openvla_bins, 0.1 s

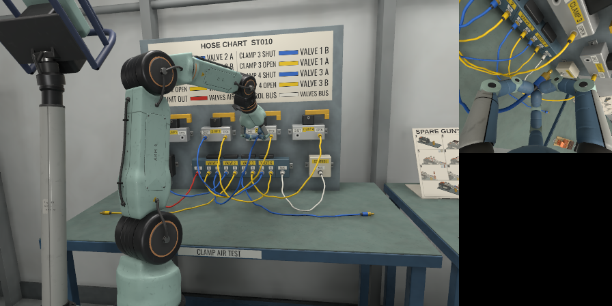R 112 -59 1198, 30 63 71, 94 -33 -10, 8, tips 0 -12 132, 14 8 130, -7 5 132. Base. Camera 463, -4 -98 -19

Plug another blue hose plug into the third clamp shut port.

122 127 142 128 118 125 0 128 128 128 128 128 128 128 128 128 128 128 128
